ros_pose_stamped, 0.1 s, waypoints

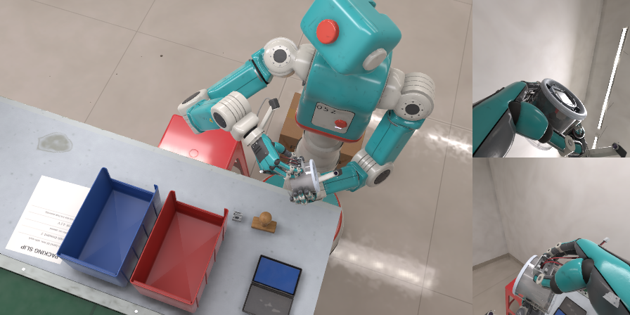R 322 -45 382, -13 87 -47, 92 28 26, 20, tips 10 14 83, 16 43 83, 4 43 83, -7 29 37, -15 27 34. L 321 -26 348, -11 -41 91, -92 -30 -24, 63, tips 10 14 78, 14 -71 81, 3 -71 82, -8 -71 80, -19 -70 67. Camera 759 -38 1228, -44 -13 -89, -33 94 3
right_pose: {position: {x: 0.3222, y: -0.0445, z: 0.3817}, orientation: {x: -0.455, y: -0.728, z: -0.388, w: 0.335}}
right_gripper: {position: 0.0197}
right_thumb: {thumb_x: 0.0097, thumb_y: 0.0138, thumb_z: 0.0827}
right_index: {index_x: 0.0159, index_y: 0.0434, index_z: 0.0832}
right_middle: {middle_x: 0.0043, middle_y: 0.0434, middle_z: 0.0831}
right_ring: {ring_x: -0.0067, ring_y: 0.0287, ring_z: 0.0375}
right_little: {little_x: -0.0148, little_y: 0.0273, little_z: 0.0340}
left_pose: {position: {x: 0.3213, y: -0.0264, z: 0.3483}, orientation: {x: 0.074, y: -0.204, z: 0.803, w: 0.556}}
left_gripper: {position: 0.0634}
left_thumb: {thumb_x: 0.0099, thumb_y: 0.0142, thumb_z: 0.0781}
left_index: {index_x: 0.0139, index_y: -0.0714, index_z: 0.0809}
left_middle: {middle_x: 0.0026, middle_y: -0.0710, middle_z: 0.0824}
left_ring: {ring_x: -0.0083, ring_y: -0.0714, ring_z: 0.0796}
left_little: {little_x: -0.0185, little_y: -0.0699, little_z: 0.0668}

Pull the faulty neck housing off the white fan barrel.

right_pose: {position: {x: 0.3223, y: -0.0442, z: 0.3821}, orientation: {x: -0.455, y: -0.728, z: -0.389, w: 0.335}}
right_gripper: {position: 0.0047}
right_thumb: {thumb_x: 0.0107, thumb_y: 0.0265, thumb_z: 0.0796}
right_index: {index_x: 0.0150, index_y: 0.0366, index_z: 0.0812}
right_middle: {middle_x: 0.0041, middle_y: 0.0379, middle_z: 0.0811}
right_ring: {ring_x: -0.0067, ring_y: 0.0277, ring_z: 0.0385}
right_little: {little_x: -0.0137, little_y: 0.0274, little_z: 0.0341}
left_pose: {position: {x: 0.3208, y: -0.0272, z: 0.3479}, orientation: {x: 0.074, y: -0.204, z: 0.802, w: 0.556}}
left_thumb: {thumb_x: 0.0099, thumb_y: 0.0101, thumb_z: 0.0801}
left_index: {index_x: 0.0139, index_y: -0.0729, index_z: 0.0799}
left_middle: {middle_x: 0.0026, middle_y: -0.0659, middle_z: 0.0828}
left_ring: {ring_x: -0.0082, ring_y: -0.0668, ring_z: 0.0801}
left_little: {little_x: -0.0184, little_y: -0.0685, little_z: 0.0681}
